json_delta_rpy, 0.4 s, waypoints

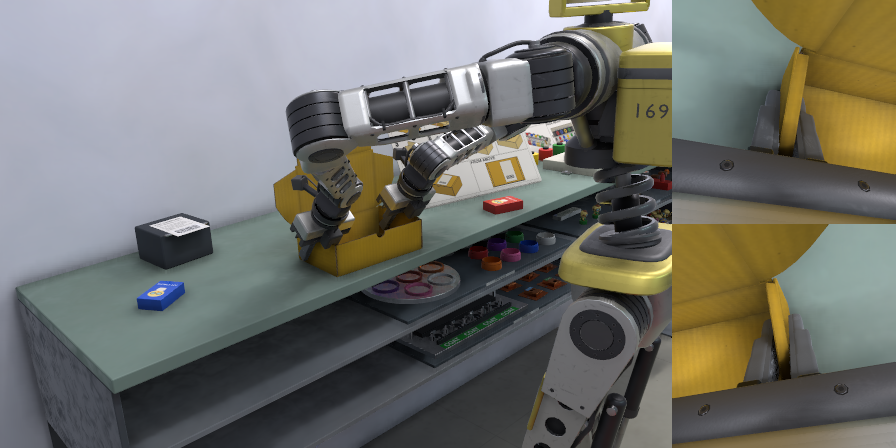R 469 -36 35, 62 -19 -76, -30 -95 0, 11. L 533 163 23, 60 -19 -78, -30 -95 0, 9. Base. Camera -286 1100 487, 59 -74 -31, -80 -60 -7

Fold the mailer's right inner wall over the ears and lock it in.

{"right": {"position": {"x": 1.8, "y": 1.0, "z": -2.9}, "rotation": {"roll": 0.2, "pitch": 1.0, "yaw": -0.1}, "grip": 0.00}, "left": {"position": {"x": 0.9, "y": 2.5, "z": -9.1}, "rotation": {"roll": -0.1, "pitch": -0.8, "yaw": -0.1}, "grip": 0.00}, "base": {"forward": -0.4, "left": 0.1, "turn_left": 0.0}}
